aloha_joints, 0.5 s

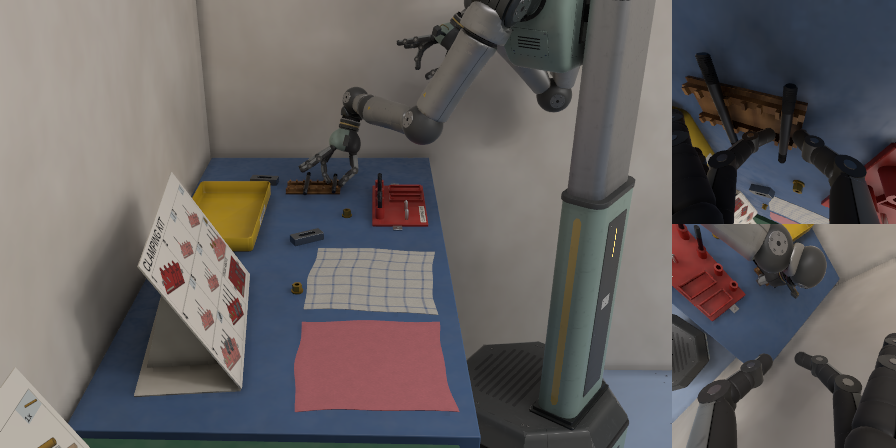R joints 7 3 -39 140 9 -107 31, 429 6 1157, 50 33 -80, 86 -6 51, 24, tips 0 -22 145, 23 103 129, 0 20 147, -23 100 131. L joints 22 15 -34 78 10 -101 56, 551 264 870, 0 42 -91, -76 -59 -27, 19, tips 0 19 145, 23 -103 129, 0 -18 147, -23 -97 134. Torso joints 904. Base. Camera -770 1794 1699, 59 -68 -43, -76 -65 -2
[0.383, 0.264, -0.587, 1.353, 0.172, -1.754, 0.983, 0.15, 0.000, 0.019, 0.145, 0.023, -0.103, 0.129, 0.000, -0.018, 0.147, -0.023, -0.097, 0.134, 0.119, 0.056, -0.677, 2.447, 0.154, -1.870, 0.541, 0.19, 0.000, -0.022, 0.145, 0.023, 0.103, 0.129, 0.000, 0.020, 0.147, -0.023, 0.100, 0.131, 0.904, 0.000, 0.000, 0.000]

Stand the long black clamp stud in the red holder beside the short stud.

[0.383, 0.264, -0.587, 1.354, 0.172, -1.755, 0.983, 0.00, 0.000, 0.008, 0.145, 0.023, -0.103, 0.129, 0.000, -0.008, 0.147, -0.023, -0.102, 0.129, 0.119, 0.056, -0.677, 2.447, 0.154, -1.870, 0.541, 0.20, 0.000, -0.022, 0.145, 0.023, 0.103, 0.129, 0.000, 0.019, 0.147, -0.023, 0.104, 0.128, 0.904, 0.000, 0.000, 0.000]
